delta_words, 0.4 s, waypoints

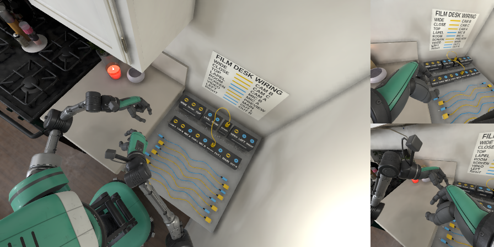R -181 731 207, -62 74 27, 41 0 91, 12, tips 15 28 125, 15 66 125, 6 44 74, -10 40 66, -21 39 59. L -107 765 322, 55 75 -37, -55 -1 -84, 15, tips 15 -26 124, 15 -68 125, 6 -43 74, -10 -40 66, -22 -39 60. Base. Camera 1028, 8 93 36, 100 -8 0

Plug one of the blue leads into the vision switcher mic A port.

R right 57 down 81 away 30 cw 3 close 1t500501500i500500500m499500500r500500500l500500500 L near 1 tipaway 0 open 1t500500501i499500500m500500500r500500500l501500499 B500500500
